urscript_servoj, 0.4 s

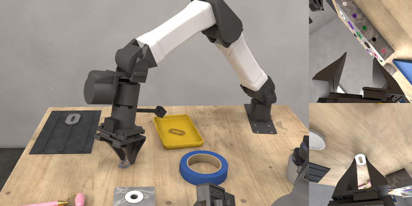R joints 37 40 74 51 84 -23, 428 -25 13, 13 23 -96, -87 50 0, 27. L joints -49 -44 153 29 34 3, 276 334 118, 87 -25 -42, -9 76 -64, 75. Camera 296 692 504, 8 -90 -42, -100 -9 0
servoj([0.6384, 0.6982, 1.2978, 0.8953, 1.4643, -0.3971]) # right
rq_move(162) # right
servoj([-0.8572, -0.7755, 2.6685, 0.5132, 0.6009, 0.0455]) # left
rq_move(0) # left

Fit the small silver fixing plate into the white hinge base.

servoj([0.6280, 0.7068, 1.2280, 0.9677, 1.4667, -0.3443]) # right
rq_move(167) # right
